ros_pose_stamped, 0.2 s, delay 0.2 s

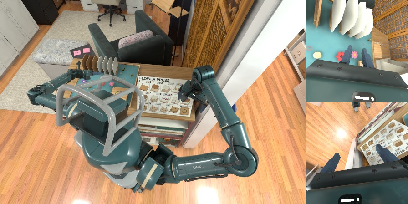R 372 -187 1321, 0 0 -100, 0 100 0, 110. L 386 604 997, 81 -17 -57, 20 -82 54, 30. Base. Camera -45 -256 1952, 43 30 -85, 59 -81 1
right_pose: {position: {x: 0.3723, y: -0.1868, z: 1.3214}, orientation: {x: 0.000, y: 1.000, z: 0.000, w: 0.000}}
right_gripper: {position: 0.1100}
left_pose: {position: {x: 0.3861, y: 0.6042, z: 0.9972}, orientation: {x: 0.857, y: 0.221, z: 0.416, w: 0.209}}
left_gripper: {position: 0.0302}
base: {forward: 0.0000, left: 0.0000, turn_left: 0.000}

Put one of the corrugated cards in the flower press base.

right_pose: {position: {x: 0.3726, y: -0.1867, z: 1.3215}, orientation: {x: 0.000, y: 1.000, z: 0.000, w: 0.000}}
left_pose: {position: {x: 0.3915, y: 0.6866, z: 0.9756}, orientation: {x: 0.855, y: 0.222, z: 0.469, w: -0.007}}
